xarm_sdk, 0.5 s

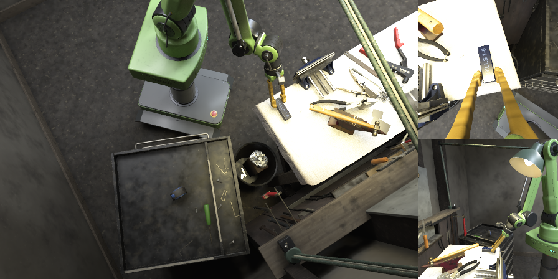R 532 -175 187, 39 -40 -83, -72 -69 -1, 31. Camera 354 -632 1326, -5 19 -98, 97 25 -1
arm.set_servo_cartesian([532.5, -175.5, 186.6, -179.7, -34.0, -46.2])
arm.set_gripper_position(271)

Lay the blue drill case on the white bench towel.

arm.set_servo_cartesian([532.0, -175.5, 180.5, -179.7, -33.8, -46.2])
arm.set_gripper_position(529)
